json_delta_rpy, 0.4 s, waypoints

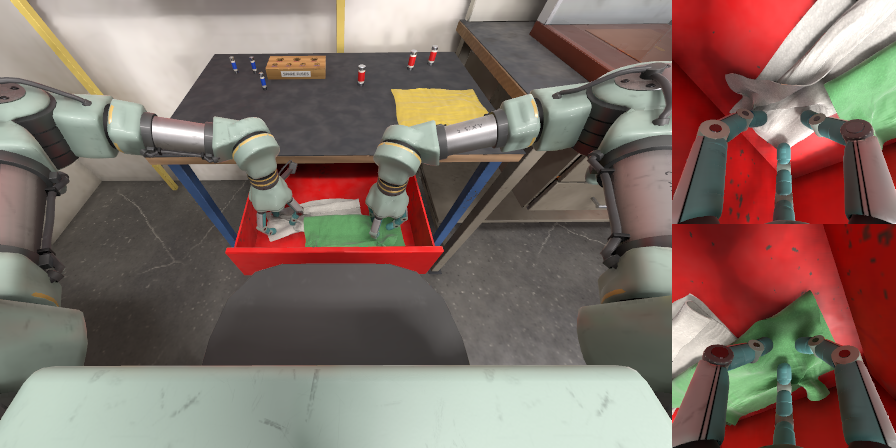R 444 -121 679, 1 0 -100, -87 -50 -1, 30, tips 0 -23 146, 20 12 146, -20 12 146. L 456 141 685, 0 -1 -100, 0 -100 1, 44, tips 0 30 147, 26 -15 146, -26 -16 147. Base. Head 0 55. Camera 106 -8 1185, 56 0 -83, 0 -100 -1

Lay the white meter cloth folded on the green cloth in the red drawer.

{"right": {"position": {"x": 0.0, "y": 0.1, "z": -4.1}, "thumb": {"thumb_x": 0.0, "thumb_y": 0.2, "thumb_z": -0.1}, "index": {"index_x": 0.4, "index_y": -0.2, "index_z": -0.3}, "middle": {"middle_x": -0.1, "middle_y": -0.4, "middle_z": 0.0}}, "left": {"position": {"x": -0.2, "y": -0.6, "z": -10.1}, "grip": 0.32, "thumb": {"thumb_x": 0.0, "thumb_y": 0.8, "thumb_z": -0.1}, "index": {"index_x": 0.1, "index_y": -0.3, "index_z": -0.1}, "middle": {"middle_x": -0.9, "middle_y": -0.3, "middle_z": 0.0}}, "base": {"forward": -0.1, "left": 0.0, "turn_left": 0.0}}
